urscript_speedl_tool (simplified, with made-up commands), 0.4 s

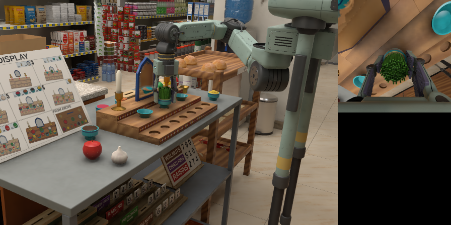R 2 392 1366, 1 100 0, 94 -1 35, 53. Base. Camera 475, 2 31 95, 100 -5 0

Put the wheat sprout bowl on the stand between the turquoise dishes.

speedl(in_tool([0.000, -0.001, 0.017, 0.00, 0.00, 0.00]), a=5)
rq_move(151)
set_base([0.000, 0.000, 0.000])
